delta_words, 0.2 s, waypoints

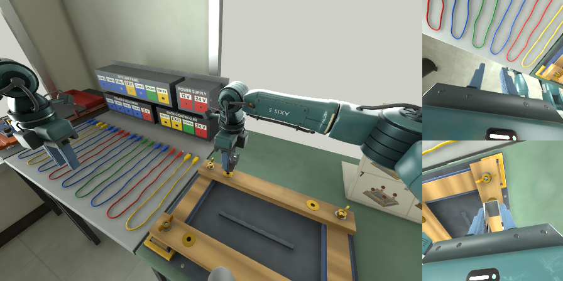R 53 372 394, -1 100 1, 46 0 89, 33. L -361 306 320, 0 100 0, 95 1 -30, 34. Base. Camera 471, 0 60 80, 100 0 0

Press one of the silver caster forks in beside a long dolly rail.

R down 10 ccw 1 close 33 L away 1 tipnear 1 B500500500
